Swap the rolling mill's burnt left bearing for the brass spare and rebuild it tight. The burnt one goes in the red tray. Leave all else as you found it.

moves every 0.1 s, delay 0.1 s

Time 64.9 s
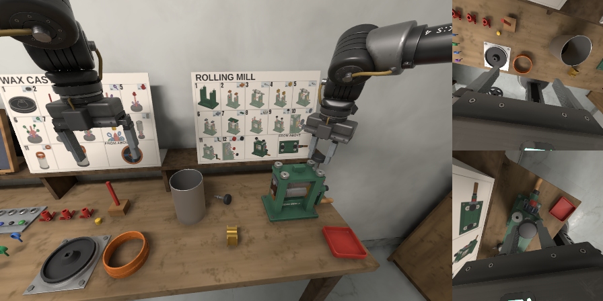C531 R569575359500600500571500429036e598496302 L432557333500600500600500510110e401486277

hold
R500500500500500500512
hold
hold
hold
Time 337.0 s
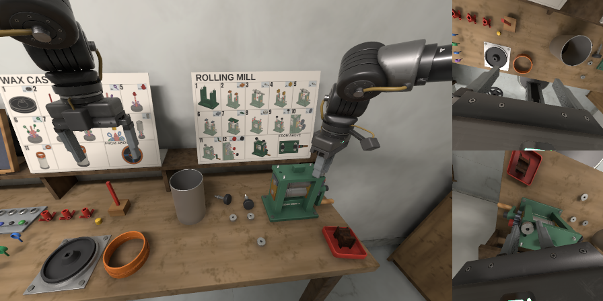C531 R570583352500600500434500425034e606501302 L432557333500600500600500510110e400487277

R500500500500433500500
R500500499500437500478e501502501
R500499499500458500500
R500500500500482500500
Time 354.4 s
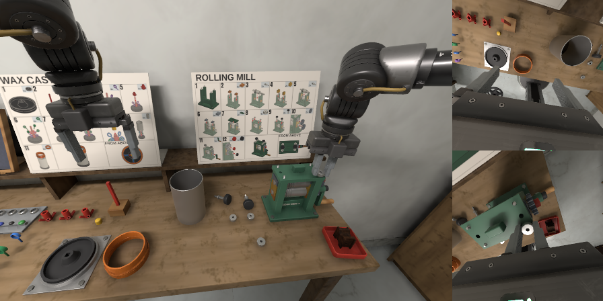C531 R570584352500600500599500487023e608505304 L432557333500600500600500510110e400487277

hold
R500494500
R500484500
R497473500500497500500e489484492
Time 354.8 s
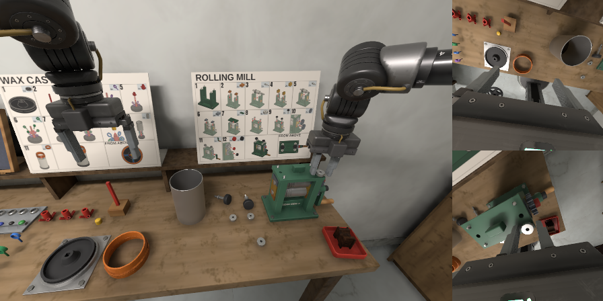C531 R570583352500600500599500487034e608505304 L432557333500600500600500510110e400487277

R491465498500491500500e483478491
R479467497500479500500e477478493
R465477495500466500500e472481498
R452491494500452500500e467486504
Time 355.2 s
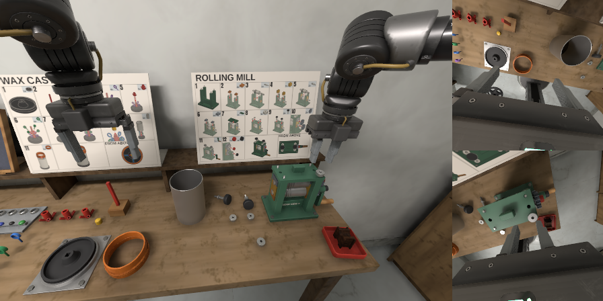C531 R565571352500600500600500506034e603498301 L432557333500600500600500510110e400487277

R443504493500442499500e464490508
R439514493500437500500e462495512
R438521492500435500500e460498514
R439525492499434500500e460502515
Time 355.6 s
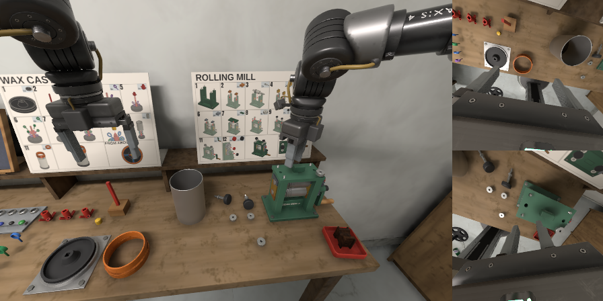C531 R543572349500600500568499574034e589493303 L432557333500600500600500510110e401487277

R441529492500434500500e458505516
R445536493500434501500e458508516
R449541494500435501500
R455547495499435501500
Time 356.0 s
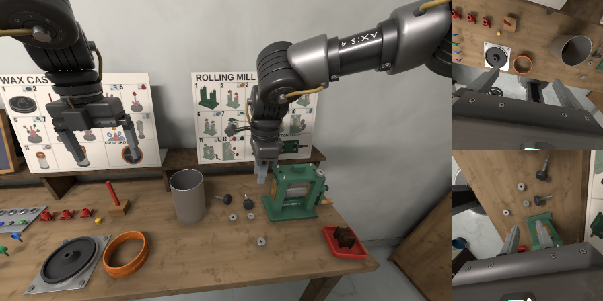C531 R521585346501600500485500599034e573495309 L432557333500600500600500510110e401487277

R462552496500436501500
R473553497500443501500e474528522
R483550498500454501500e481528520
R491542499500469501500e489527518
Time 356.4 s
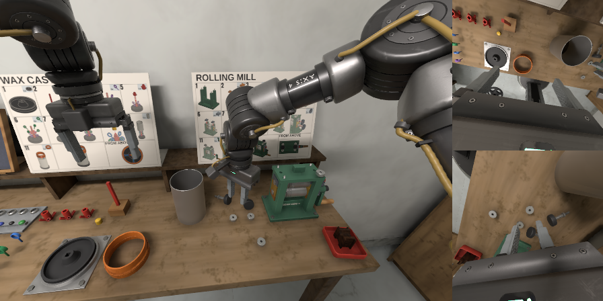C531 R507604344501600499418501557034e558503316 L432557333500600500600500510110e401487277

R496530500501484501500e497524515
R499518500501494500500e502518512
hold
R500502500
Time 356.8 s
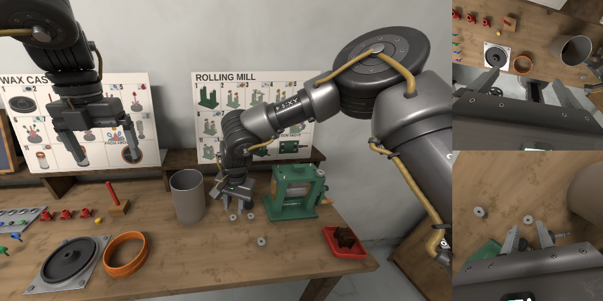C531 R505616344500600500408500538034e555513323 L432557333500600500600500510110e400487277

hold
hold
hold
R500503500
R499507499
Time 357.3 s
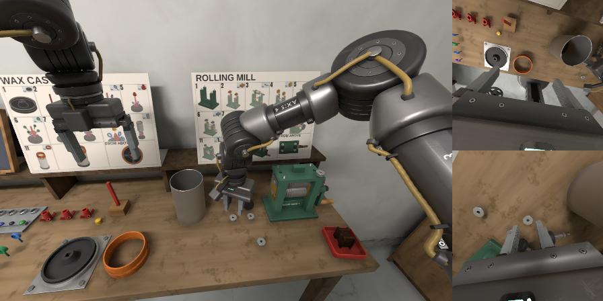C531 R505616344500600500408500538034e555513323 L432557333500600500600500510110e400487277

R499514499
R499518499
R500520500
R500518500
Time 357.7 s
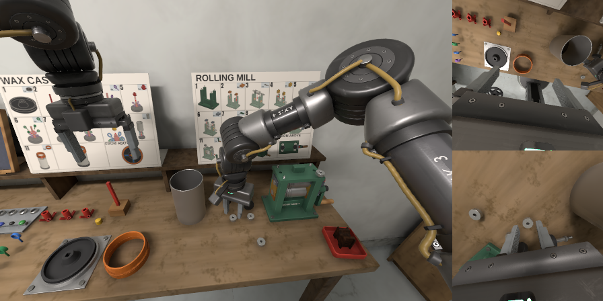C531 R505620344500600500408500538034e554516325 L432557333500600500600500510110e400487277

R500513500
R500508500
hold
hold
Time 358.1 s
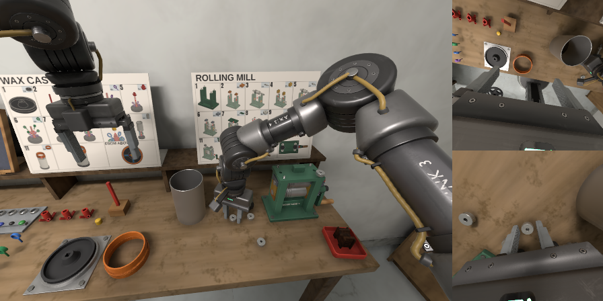C531 R505626344500600500408500538034e554520327 L432557333500600500600500510110e400487277

hold
R500500500500500500478
hold
hold
hold
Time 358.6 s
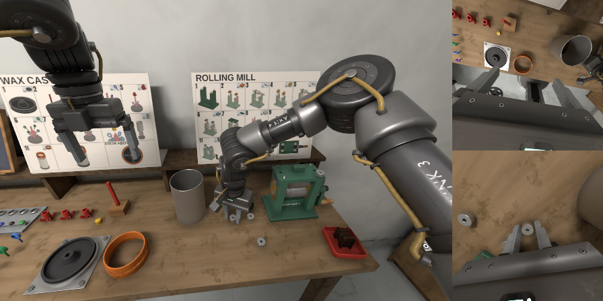C531 R505626344500600500408500538023e554520327 L432557333500600500600500510110e400487277

hold
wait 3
R500496500
R500489500500498500500
R500477500500491500500
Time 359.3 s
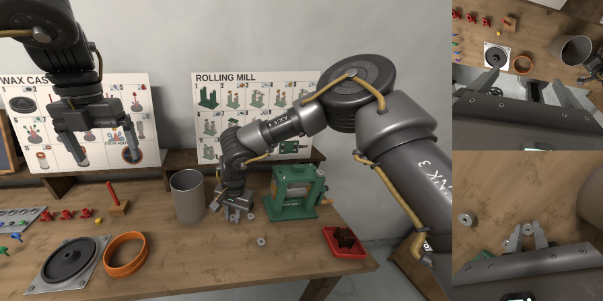C531 R505625344500600500408500538022e554520327 L432557333500600500600500510110e400487277

R501466500500480500500
R502458501500462500500
R504455501500447500500e507469481
R506454503500438500500e507468478
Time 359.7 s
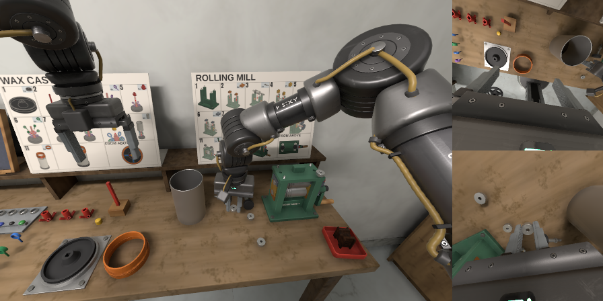C531 R505612344500600500400500503022e555512322 L432557333500600500600500510110e400487277

R508454504499435500500e509471479
R512455506499434500500e510473479
R516456508500434500500e510473477
R522460511500434500500e508472475
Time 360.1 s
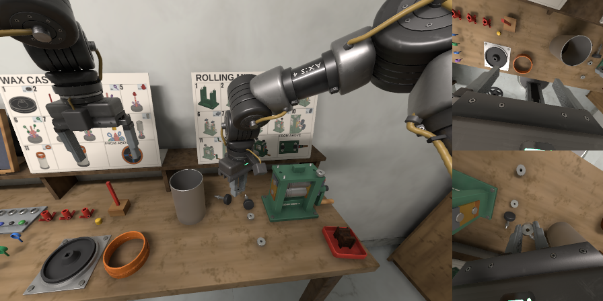C531 R510592347500600500441500419022e560497312 L432557333500600500600500510110e401487277

R526463513500434500500e507474475
R532472516500434500500e507479478
R537479519500434500500
R540486520500435500500
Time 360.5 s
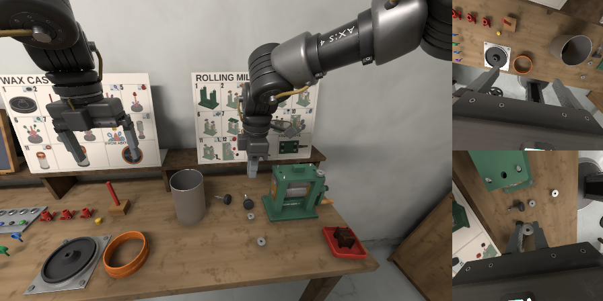C531 R520581352500600500515500401022e562490305 L432557333500600500600500510110e401487277

R540490520500437499500
R538495519500445499500
R535498518500454500500
R527504514500469500500
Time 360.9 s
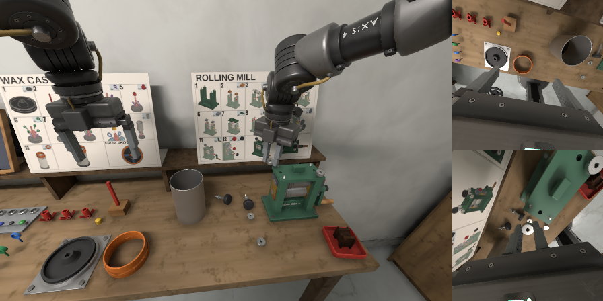C531 R536577360500600500585500447022e569489303 L432557333500600500600500510110e400487277

R518508509500483500500
R508506504500494499500
hold
hold
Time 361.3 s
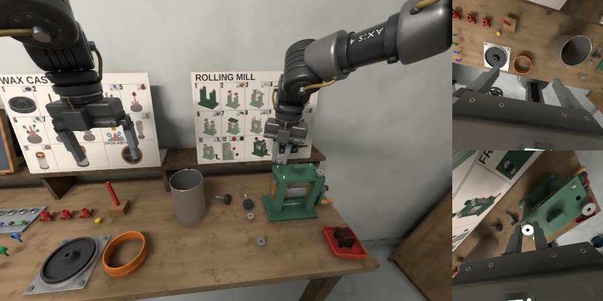C531 R541579363500600500592500460022e572491305 L432557333500600500600500510110e400487277

hold
hold
hold
hold
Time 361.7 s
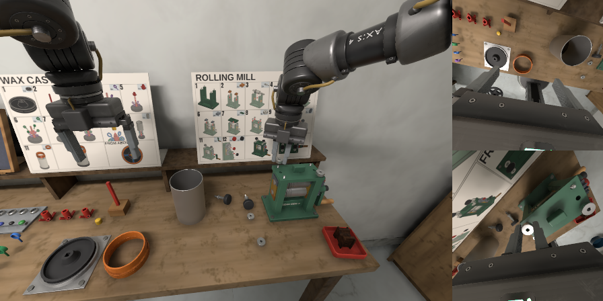C531 R541579363500600500592500460022e572491305 L432557333500600500600500510110e400487277

hold
R500505500e506505505
R501509500e508508507
R501511500e508509508
R501508500e506507506
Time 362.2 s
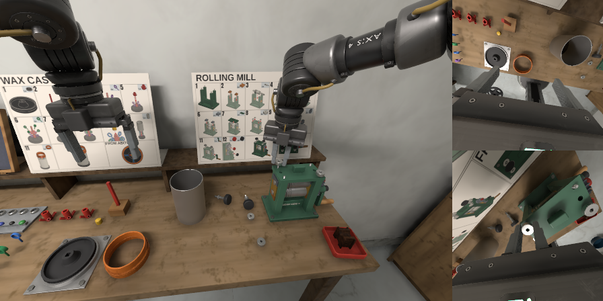C531 R541582363500600500592500460022e574493307 L432557333500600500600500510110e400487277

hold
hold
hold
hold
R500502500500524500500e509510508
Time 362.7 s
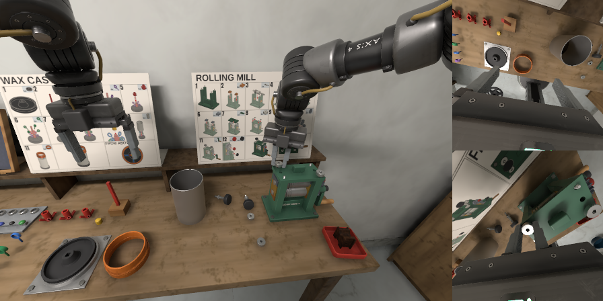C531 R541583363500600500592500460022e575494308 L432557333500600500600500510110e400487277

R499502499500549500500e517520515
R499502499500566500500
R499502499500568500500
R499502499500568500500
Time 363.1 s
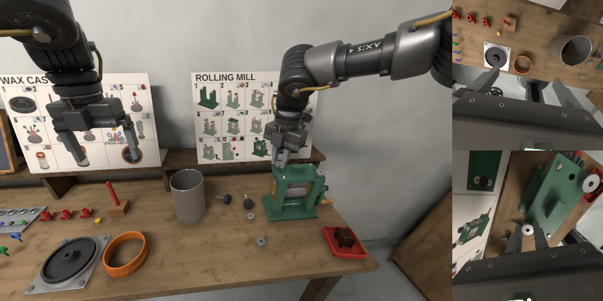C531 R541583362500600500561500421022e579499312 L432557333500600500600500510110e400487277

R499502500500567500500e506510507
R499502500500567500500
R499502500500567500500e504508505
R499502500500568500500e503504502
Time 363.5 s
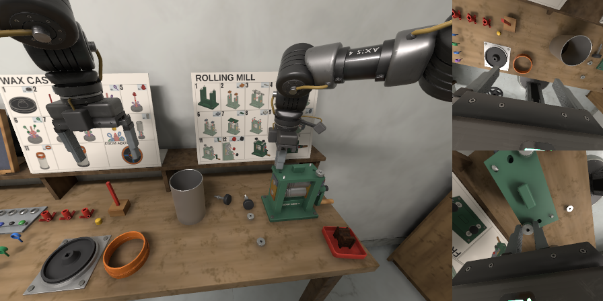C531 R541583363500600500476500403022e582503315 L432557333500600500600500510110e400487277

R499502501500568500500e502502501
R499502501501567500500e500499499
R499502501501568500500e501501500
R500502501500567500500e500500499
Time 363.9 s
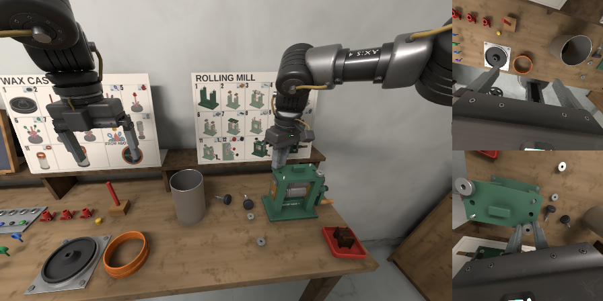C531 R541583362500600500409500459022e582505316 L432557333500600500600500510110e400487278

R500502501500568500500e500502501
R500502501500568500500e499499500
R500502501500568500500
R500502501500568500500e500500500
